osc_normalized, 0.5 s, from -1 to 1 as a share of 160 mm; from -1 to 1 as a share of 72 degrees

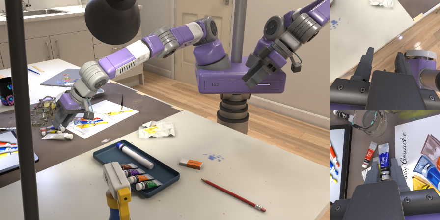R 506 -684 25, -7 -63 -78, -81 49 -33, 25. L 470 -53 160, 0 -67 -74, -100 0 0, 45. Camera 1417 -285 489, -91 -4 -41, -4 100 -2

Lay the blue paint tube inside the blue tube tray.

[-0.058, 0.006, 0.013, 0.057, 0.153, 0.197, 0.46, 0.000, 0.000, 0.000, 0.000, 0.000, 0.000, 0.03]
